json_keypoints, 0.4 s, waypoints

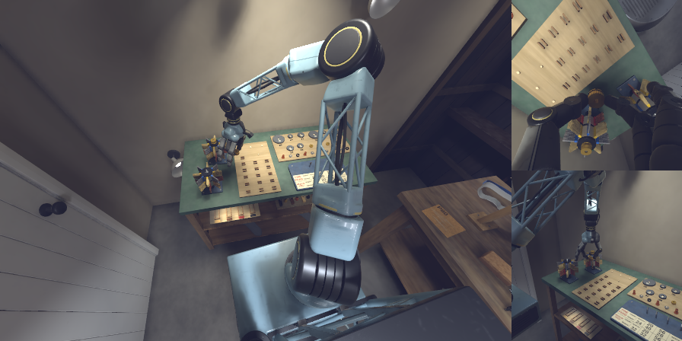R 702 105 205, -3 4 -100, -67 75 5, 25, tips 0 -26 175, 30 94 176, 0 22 177, -30 94 176. Camera 13 184 904, 60 -16 -79, -26 -97 0
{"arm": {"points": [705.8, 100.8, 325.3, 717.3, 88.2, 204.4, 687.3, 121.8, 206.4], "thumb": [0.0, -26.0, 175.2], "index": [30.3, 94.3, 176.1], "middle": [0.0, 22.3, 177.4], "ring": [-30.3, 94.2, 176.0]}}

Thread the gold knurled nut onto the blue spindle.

{"arm": {"points": [666.8, 215.6, 324.1, 674.7, 215.2, 203.5, 644.8, 217.2, 205.2], "thumb": [0.0, -11.6, 170.5], "index": [30.3, 94.1, 176.8], "middle": [0.0, 1.4, 169.4], "ring": [-30.3, 94.3, 175.9]}}
